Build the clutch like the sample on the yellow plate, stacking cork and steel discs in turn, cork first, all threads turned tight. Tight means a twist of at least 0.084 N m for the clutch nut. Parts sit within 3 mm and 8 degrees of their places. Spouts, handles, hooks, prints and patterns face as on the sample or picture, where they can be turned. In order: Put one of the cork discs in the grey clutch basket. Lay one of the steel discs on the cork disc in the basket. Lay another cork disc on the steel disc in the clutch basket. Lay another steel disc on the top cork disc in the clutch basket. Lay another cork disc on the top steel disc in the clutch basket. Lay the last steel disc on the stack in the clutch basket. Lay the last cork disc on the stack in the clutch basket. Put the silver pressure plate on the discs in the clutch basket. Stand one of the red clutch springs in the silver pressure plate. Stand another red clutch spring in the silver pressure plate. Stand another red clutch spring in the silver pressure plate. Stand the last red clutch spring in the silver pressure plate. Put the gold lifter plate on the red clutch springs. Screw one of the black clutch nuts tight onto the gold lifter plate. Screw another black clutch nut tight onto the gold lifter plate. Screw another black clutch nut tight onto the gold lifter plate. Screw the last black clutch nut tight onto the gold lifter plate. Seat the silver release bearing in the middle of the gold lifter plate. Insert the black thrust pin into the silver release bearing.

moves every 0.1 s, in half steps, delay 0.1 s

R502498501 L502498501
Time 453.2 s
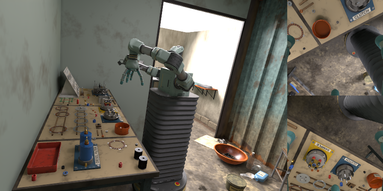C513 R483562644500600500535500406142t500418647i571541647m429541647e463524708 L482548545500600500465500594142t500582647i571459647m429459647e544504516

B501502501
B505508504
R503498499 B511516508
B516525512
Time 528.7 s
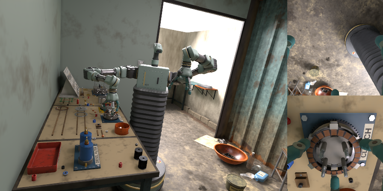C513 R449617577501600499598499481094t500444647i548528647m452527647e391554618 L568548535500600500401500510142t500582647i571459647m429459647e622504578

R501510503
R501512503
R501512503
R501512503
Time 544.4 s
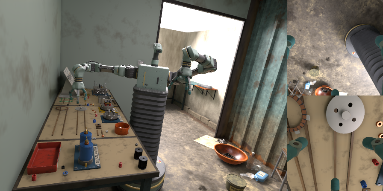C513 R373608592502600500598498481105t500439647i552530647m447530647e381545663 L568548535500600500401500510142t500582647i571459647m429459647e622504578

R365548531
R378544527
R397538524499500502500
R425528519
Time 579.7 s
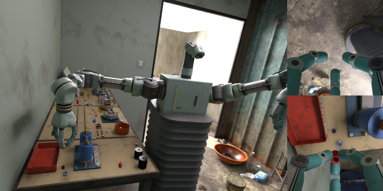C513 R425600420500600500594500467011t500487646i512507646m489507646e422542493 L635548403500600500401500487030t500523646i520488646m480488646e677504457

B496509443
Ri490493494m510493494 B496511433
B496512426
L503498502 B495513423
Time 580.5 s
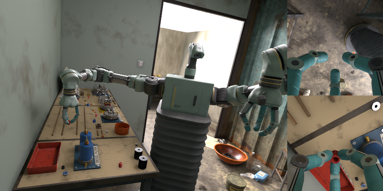C513 R407600483500600500575500434011t500487646i513507646m488506646e432542553 L596548389500600500403500525030t500523646i520488646m480488646e654504422

B497507455
B498505469
B499502485
R503498499 B500500490
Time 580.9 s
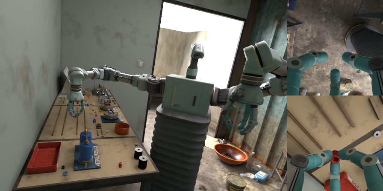C513 R406600503500600500567500426011t500487646i513507646m489506646e438542567 L583548388500600500407500536030t500523646i520488646m480488646e646504415

B501499484
B501500468
B501499453
B502499440
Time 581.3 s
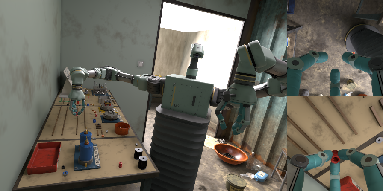C513 R405601513500600501562500422011t500487646i513507646m488506646e441542577 L574548387500600500409500542030t500523646i520488646m480488646e637504410

B502499431
B502499425
B502499423
B502499424
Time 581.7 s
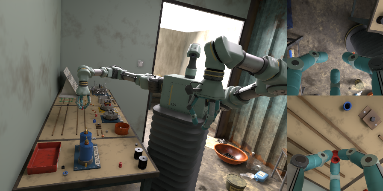C513 R406601547500600500545500411011t500487646i513507646m488506646e455542603 L547548390500600500419500559030t500523646i520488646m480488646e612504399

B502499428
B501498435
B501499445
B501499458
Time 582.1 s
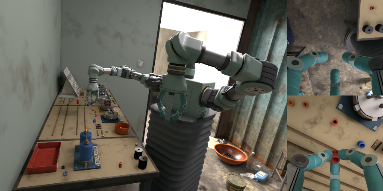C513 R414601580500600500527500404011t500487646i513507646m489506646e472542625 L521548398500600500432500574030t500523646i520488646m480488646e588504394

B501500473
B500500488
hold
hold
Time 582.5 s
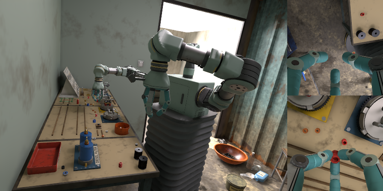C513 R418601591500600500520500402011t500487646i513507646m489506646e477542629 L512548402500600500437500578030t500523646i520488646m480488646e581504394

hold
hold
hold
hold
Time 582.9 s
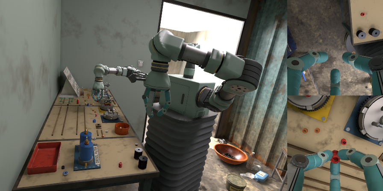C513 R418600590500600500521500402011t500487646i513507646m489506646e477542629 L513548402500600500437500578030t500523646i520488646m480488646e581504394

Rm509492495
hold
hold
hold
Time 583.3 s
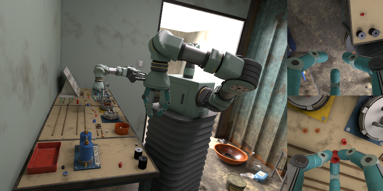C513 R418601590500600500521500402011t500487646i512507646m488506646e477542629 L513548402500600500437500578030t500523646i520488646m480488646e581504394

hold
R511492497500502500500
R523486492i490493495m510494494
R545476482500506500500
R568468474500510500500
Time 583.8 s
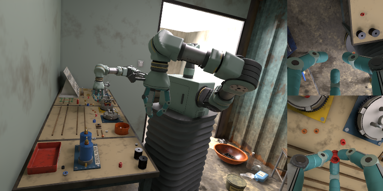C513 R420599589500600500520500402011t500487646i513506646m488506646e478542630 L513548402500600500437500578030t500523646i520488646m480488646e581504394

R594464464500514500500
R609470459499516502500
R606490459499516502500
R591514467498514499500
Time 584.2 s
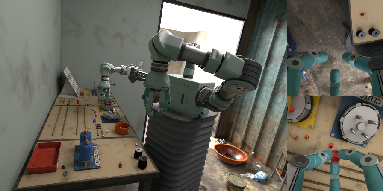C513 R435595584499600500512500401011t500487646i513506646m489506646e484539634 L513548402500600500437500578030t500523646i520488646m480488646e581504394

R564534477498510499500
R540546486
R521546491
R511538497
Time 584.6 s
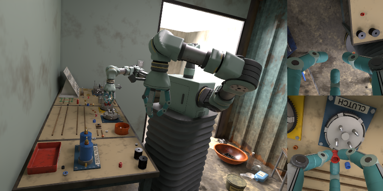C513 R442601581500600500507500400011t500487646i513506646m489506646e487539636 L513548402500600500437500578030t500523646i520488646m480488646e581504394

R505524499
R504510500500500500500
hold
hold
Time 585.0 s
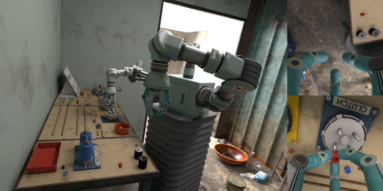C513 R443605581500600500507500400011t500487646i513506646m489506646e487539636 L513548402500600500437500578030t500523646i520488646m480488646e581504394

R503498499
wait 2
R503500499
R503504499
R503508499
R503510499
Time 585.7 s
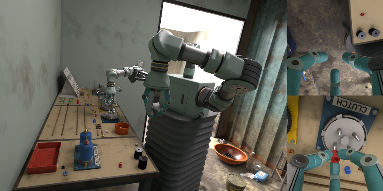C513 R443605580500600500507500400011t500487646i513506646m489506646e486539636 L513548402500600500437500578030t500523646i520488646m480488646e581504394

R503512499
R503512499
R503512499
R503512499
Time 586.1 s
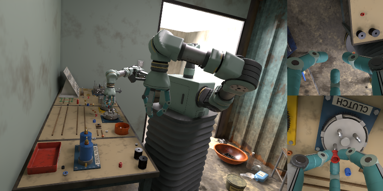C513 R443608580500600500507500400011t500487646i513506646m489506646e486540636 L513548402500600500437500578030t500523646i520488646m480488646e581504394

R503512499
R503512499
R503512499
R504512500
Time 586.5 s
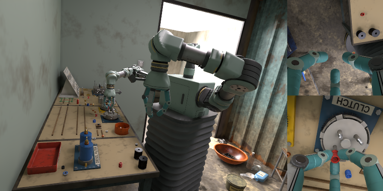C513 R443610580500600500507500400011t500487646i513506646m489506646e486540635 L513548402500600500437500578030t500523646i520488646m480488646e581504394

R504510500
R503510499
R503510499
R502512501
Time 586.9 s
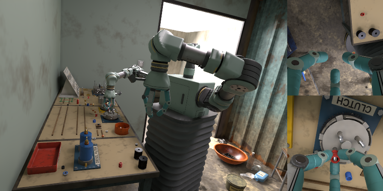C513 R443612580500600500507500400011t500487646i513506646m489506646e485540635 L513548402500600500437500578030t500523646i520488646m480488646e581504394

R502512501
R503512499
R503512499
R503512499
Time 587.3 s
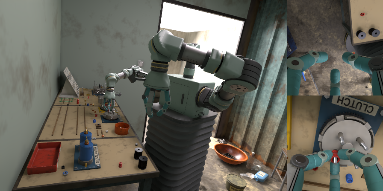C513 R443615580500600500507500400011t500487646i513506646m489506646e485540635 L513548402500600500437500578030t500523646i520488646m480488646e581504394

R503512499
R503512499
R504496500
hold
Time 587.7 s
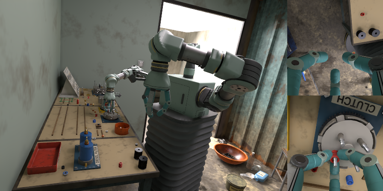C513 R443616580500600500507500400011t500486646i512506645m488505646e485540635 L513548402500600500437500578030t500523646i520488646m480488646e581504394

hold
hold
hold
hold
